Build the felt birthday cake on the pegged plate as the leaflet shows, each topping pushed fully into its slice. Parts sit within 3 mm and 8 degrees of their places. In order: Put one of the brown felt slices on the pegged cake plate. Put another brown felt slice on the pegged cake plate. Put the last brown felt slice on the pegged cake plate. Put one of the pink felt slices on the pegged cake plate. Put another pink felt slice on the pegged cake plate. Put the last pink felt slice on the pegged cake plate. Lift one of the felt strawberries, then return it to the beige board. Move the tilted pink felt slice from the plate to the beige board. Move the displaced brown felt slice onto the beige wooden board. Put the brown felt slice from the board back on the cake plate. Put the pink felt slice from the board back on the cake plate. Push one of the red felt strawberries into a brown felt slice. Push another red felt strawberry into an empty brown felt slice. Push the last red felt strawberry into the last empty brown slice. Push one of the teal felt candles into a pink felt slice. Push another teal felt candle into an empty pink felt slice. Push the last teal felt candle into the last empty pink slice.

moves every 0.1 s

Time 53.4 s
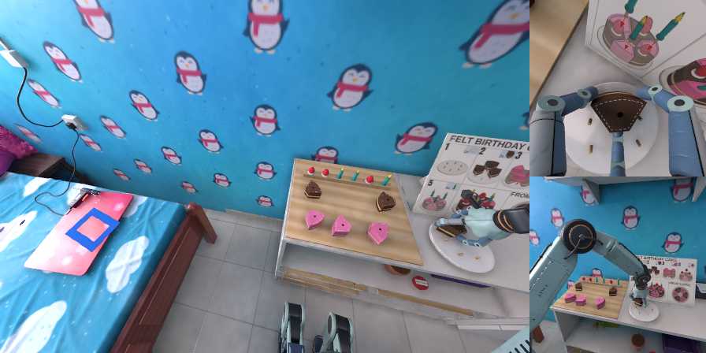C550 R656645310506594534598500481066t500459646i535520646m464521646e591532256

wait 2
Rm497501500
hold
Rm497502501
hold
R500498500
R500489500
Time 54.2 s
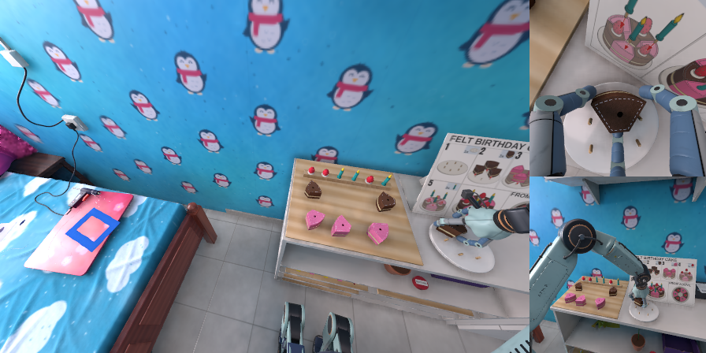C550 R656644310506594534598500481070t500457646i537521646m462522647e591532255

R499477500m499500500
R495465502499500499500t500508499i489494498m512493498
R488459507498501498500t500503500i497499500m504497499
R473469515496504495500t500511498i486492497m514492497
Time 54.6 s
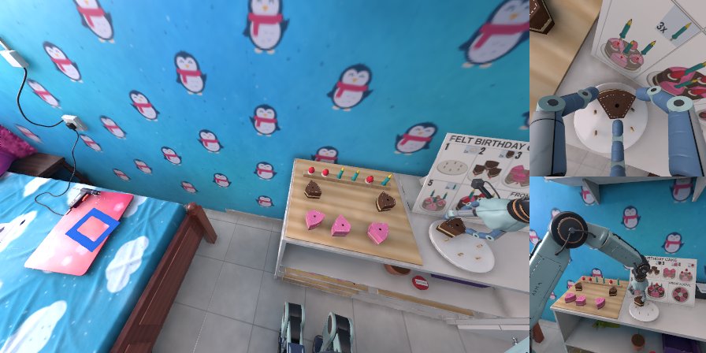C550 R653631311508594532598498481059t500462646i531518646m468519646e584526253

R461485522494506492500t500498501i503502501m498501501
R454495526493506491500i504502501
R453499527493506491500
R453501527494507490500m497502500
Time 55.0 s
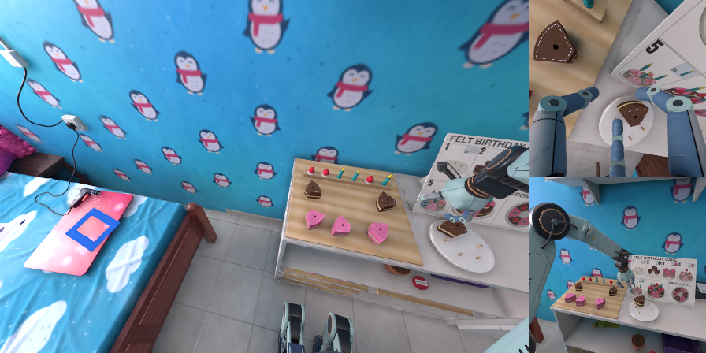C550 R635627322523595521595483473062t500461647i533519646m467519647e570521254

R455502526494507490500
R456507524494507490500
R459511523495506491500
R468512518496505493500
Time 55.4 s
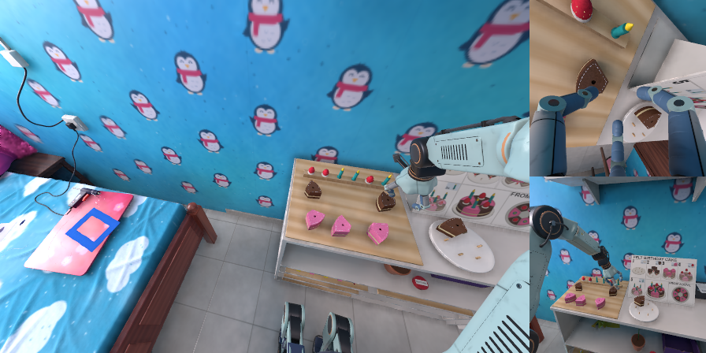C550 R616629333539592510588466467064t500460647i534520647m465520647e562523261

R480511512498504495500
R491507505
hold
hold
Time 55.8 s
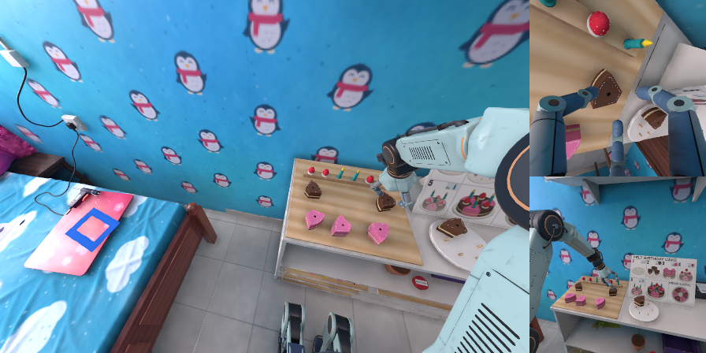C550 R611632336543590507585462464064t500460647i534520647m465520647e560525264

R500500500
hold
hold
hold
R500508501499500500500
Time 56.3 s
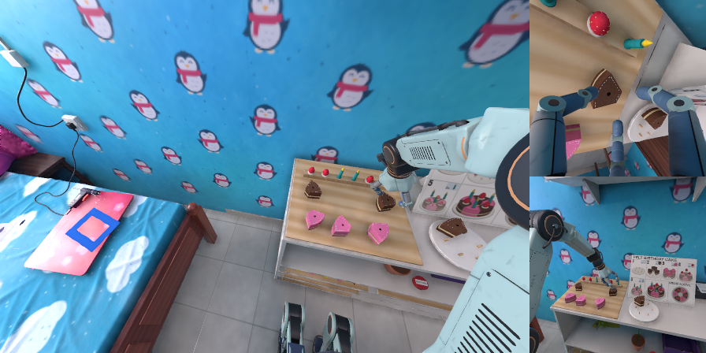C550 R611632336543590507585462464064t500460647i534520647m465520647e561525264

R499517501499499500500
R499522501499499500500
R500522501t500501500i499499500m501500500
R500518500t500504499i495497499m505497499
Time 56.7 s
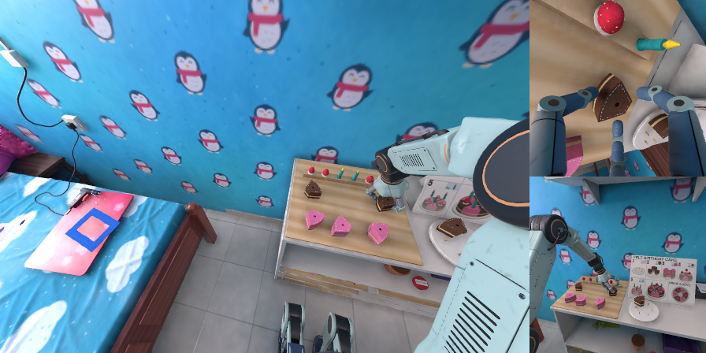C550 R611642336543590506586461466063t500461647i534519647m466520647e562528269

R500513500t500504500i497498500m503498500
R500510500t500504499i497498499m504498499
R500508500t500499500i500500501m499500500
Rt500500501m500500501
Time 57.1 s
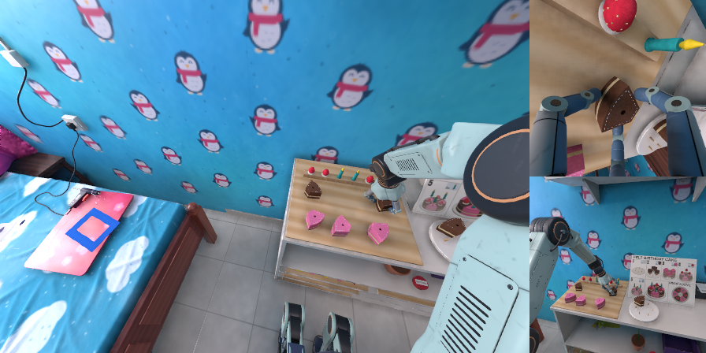C550 R611646336543590506586461466056t500464646i531518646m469518646e563530271

Rt500500501m500500501
R500500500t500501500
Rt500506500i495497500m505497500
hold
Rt500506500i495497500m505497500
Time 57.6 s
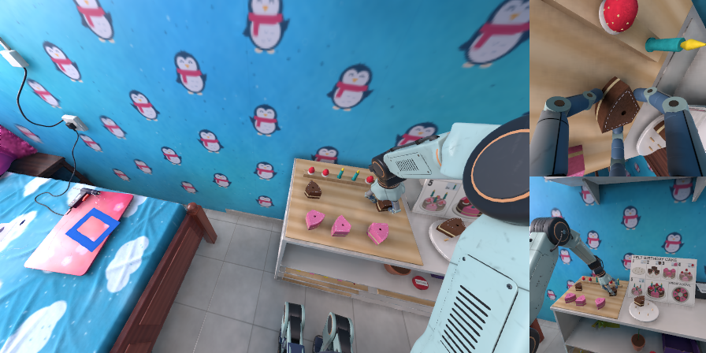C550 R611646336543590506586461466051t500467647i529517647m471517647e563531271

Rt500502499i497499499m502499499
Rt500504498i495497498m505497498
hold
hold
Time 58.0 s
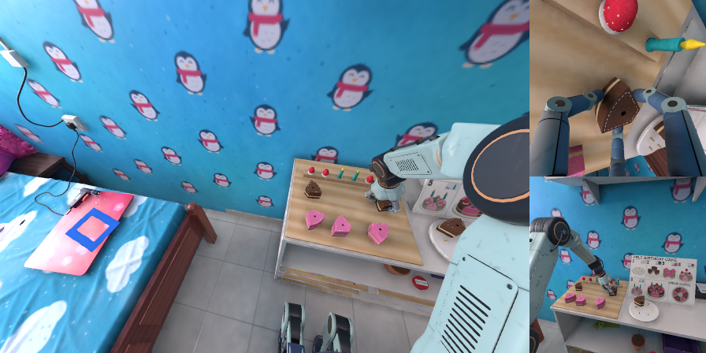C550 R611646336543590506586461466048t500469646i527516647m472516646e563531271

hold
R500488499
R501475497500498500500
R507472489499493501500
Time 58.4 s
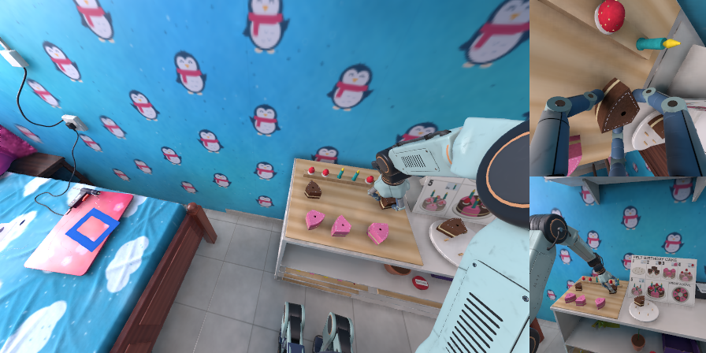C550 R611639335543590507587461468047t500469646i527516647m472516646e562528268

R513476479498488503500
R517486473498484503500
R519495470498482503500
R519500470499481502500
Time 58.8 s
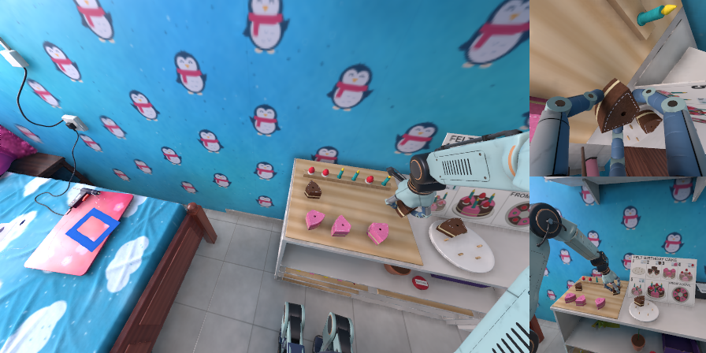C550 R618634323536592515593465491047t500469646i527516646m472516646e563521257

R519500470499481502500
R519500469499481502500
R519500469499481502500
R519500469499481501500
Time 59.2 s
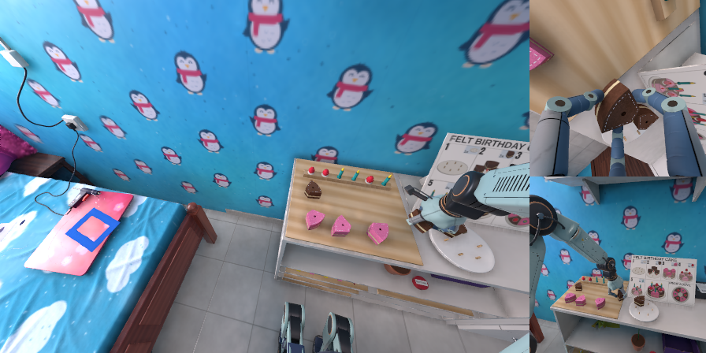C550 R626634310527593523593468518047t500469646i527515646m473516646e564517249

R519500469500480500500
R519501471500480499500
R521501472501481499500
R524502474501481499500
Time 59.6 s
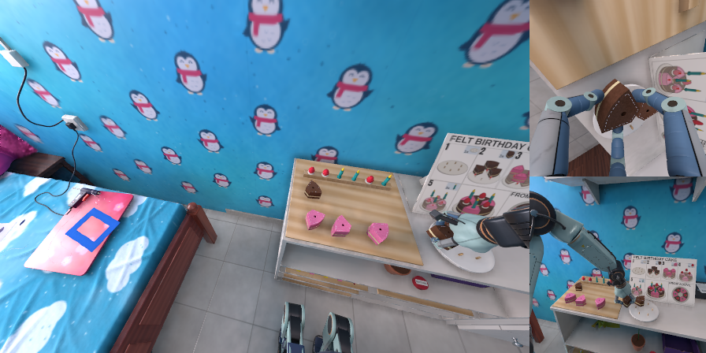C550 R635634297520593532584467543046t500469646i527515646m473515646e568516245

R527503478502481499500
R531504481502480498500
R531504483503481498500
R525504487502486498500
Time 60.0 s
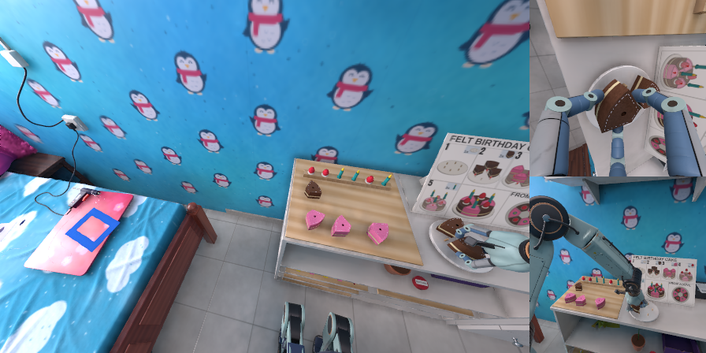C550 R647636289512591540569464563046t500469646i527515646m473515646e578519244

R518503492502490498500
R509502496
hold
R500500500
hold
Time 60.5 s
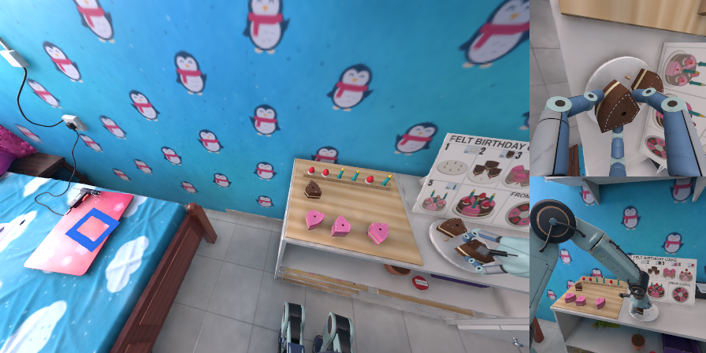C550 R651637287510590542564462567046t500469646i527515646m473515646e583521243

hold
R500499500500499500500
hold
R500500500
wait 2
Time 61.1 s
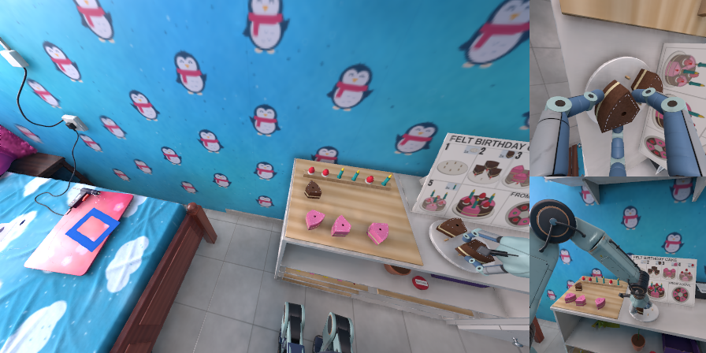C550 R651637287510590542563462567046t500469646i527515646m473515646e583521243

R500504501
R500507502
R500508502
R500509500501501500500
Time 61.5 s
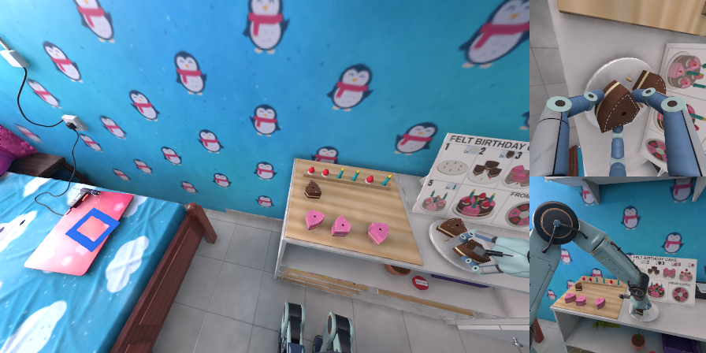C550 R651639288510590542564462567045t500469646i527515646m473515646e584522244

R500509500
R500508500500500500500
hold
hold
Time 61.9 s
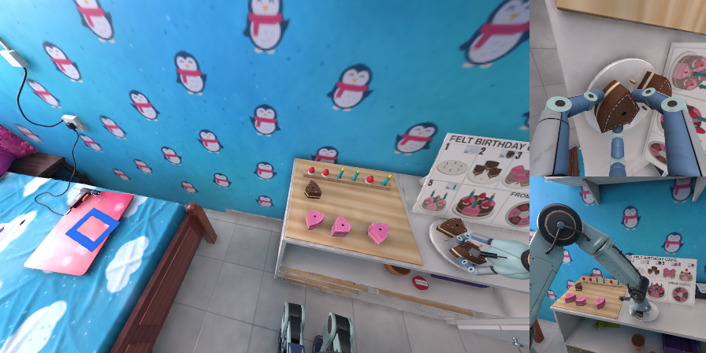C550 R651642288510590542564462567045t500469646i527515646m473515646e586523245

hold
hold
hold
R500505500
R500509500t500502500i498498500m502499500
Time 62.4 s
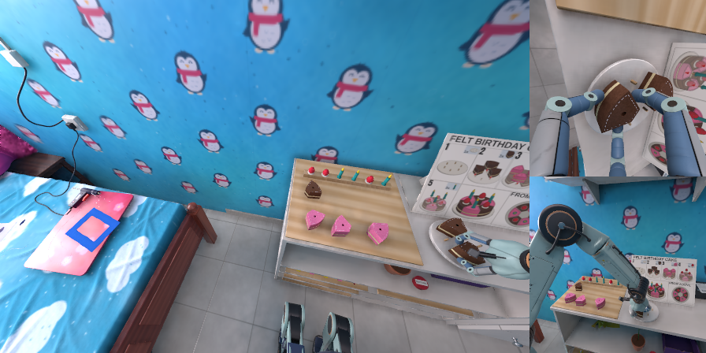C550 R651643288510590542564462567045t500469646i527515646m473515646e586523245

R500507500t500501500i499499500m501500500
Rt500499500i501501500m499501500
Rt500496500i503502500m497501500
Rt500495500i503502500m496502500
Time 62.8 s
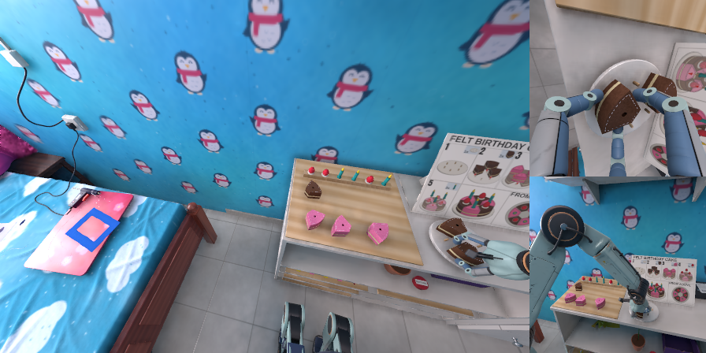C550 R651645288510590542564462567050t500467646i529517647m472516646e587524245

Rt500497500
Rt500498500i502501500
Rt500498500
hold
Rt500498501
Rt500498501
Rt500497501
hold
R500499500
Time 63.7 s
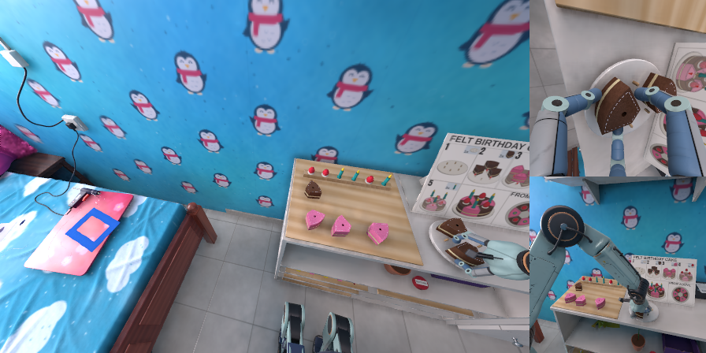C550 R651644288510590542564462567055t500465646i531518647m469518646e587524245

R500489500
R498478501t500492500i505503500m495503500
R490471505500501501500t500491500i508505500m492505500
R481471511500502502500m492505500
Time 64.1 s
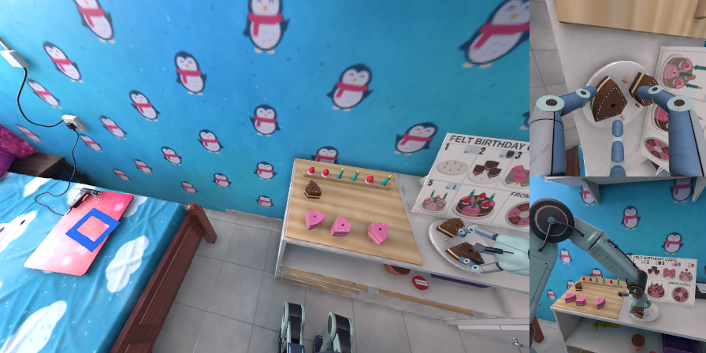C550 R648635290510590542565462566069t500456647i536521647m464521646e581521243

R469482519500503503500i505503500
R460494524499504504500
R457500526499504505500
R455501526500504505500
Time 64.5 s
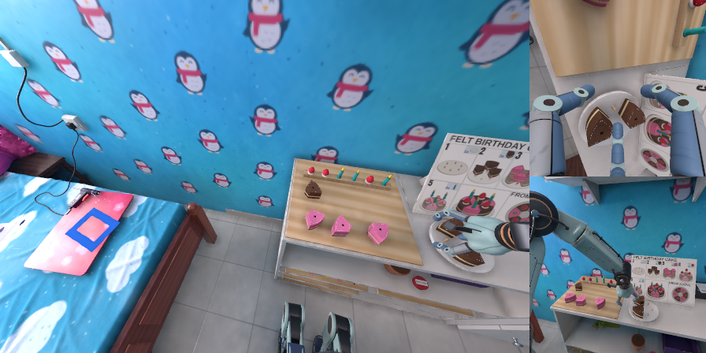C550 R631632300507591541571467562075t500455647i539523647m461523646e571516243

R456501526500505504500
R456500526500504504500
R456500526500504505500
R455501526499504505500
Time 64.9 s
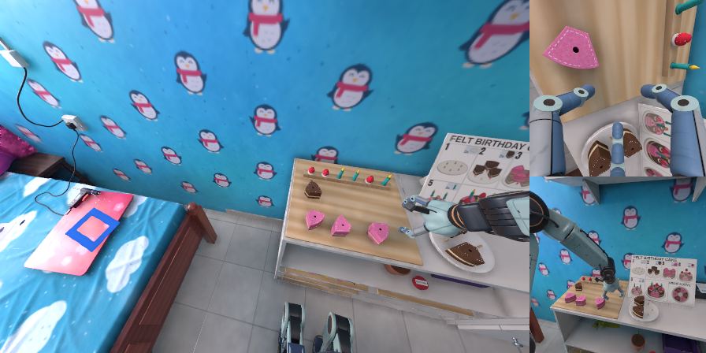C550 R614632310505592540576471558075t500455647i539523647m461523646e563514244

R456500526499504505500
R456500526500505505500
R456500526500505505500
R456500526499504505500
